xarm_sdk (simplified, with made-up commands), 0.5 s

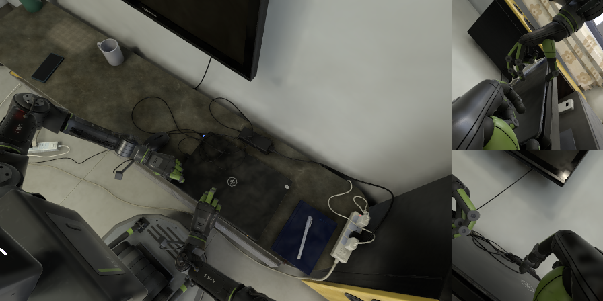R 380 -42 61, 69 30 -65, 60 26 76, 55, tips 12 0 116, 21 61 125, 4 79 124, -10 40 66, -22 39 60. L 355 95 26, 16 -53 -84, -26 80 -55, 25, tips 18 -19 106, 17 -74 107, 6 -44 75, -10 -40 66, -21 -39 60. Camera 257 -230 1029, 28 25 -93, 67 -74 0
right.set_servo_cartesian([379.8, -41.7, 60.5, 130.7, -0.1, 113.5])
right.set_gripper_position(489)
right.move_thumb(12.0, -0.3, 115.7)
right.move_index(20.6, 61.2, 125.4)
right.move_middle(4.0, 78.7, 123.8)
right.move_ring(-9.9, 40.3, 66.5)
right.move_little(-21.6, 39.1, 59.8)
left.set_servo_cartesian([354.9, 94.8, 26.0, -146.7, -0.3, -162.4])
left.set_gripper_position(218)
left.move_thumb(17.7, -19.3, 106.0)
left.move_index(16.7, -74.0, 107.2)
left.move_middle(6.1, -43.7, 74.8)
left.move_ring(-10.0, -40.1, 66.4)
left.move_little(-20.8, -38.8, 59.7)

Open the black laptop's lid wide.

right.set_servo_cartesian([379.2, -41.2, 63.6, 130.9, -0.1, 113.4])
right.set_gripper_position(205)
right.move_thumb(16.3, 25.3, 107.3)
right.move_index(16.3, 72.2, 116.0)
right.move_middle(6.0, 43.7, 74.8)
right.move_ring(-9.9, 40.3, 64.5)
right.move_little(-20.6, 39.1, 57.8)
left.set_servo_cartesian([354.8, 93.3, 23.4, -146.6, -0.3, -162.4])
left.set_gripper_position(222)
left.move_thumb(18.5, -18.8, 106.7)
left.move_index(16.3, -73.9, 107.3)
left.move_middle(6.1, -43.7, 74.9)
left.move_ring(-10.1, -39.5, 66.0)
left.move_little(-20.4, -38.8, 59.7)
